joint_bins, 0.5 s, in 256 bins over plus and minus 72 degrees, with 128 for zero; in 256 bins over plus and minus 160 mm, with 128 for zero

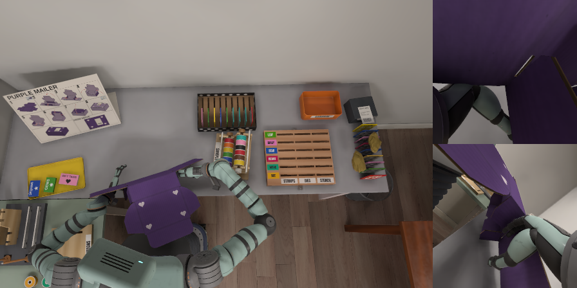R joints 36 59 -33 106 133 -64 -44, 435 -141 899, 2 42 -91, 5 90 42, 57, tips 12 4 104, 18 74 105, 3 74 105. L joints 13 52 -35 129 23 -50 113, 430 136 850, 23 -72 -66, -96 -27 -4, 81, tips 12 31 89, 18 -111 90, 3 -111 91. Torso joints 230. Base. Camera 215 -283 2206, 27 0 -96, -3 -100 -1

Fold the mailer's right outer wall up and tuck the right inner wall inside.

128 128 128 128 128 128 128 182 128 128 128 128 128 128 128 128 128 128 128 128 128 128 128 128 255 128 128 128 128 128 128 128 128 128 128 143 128 128
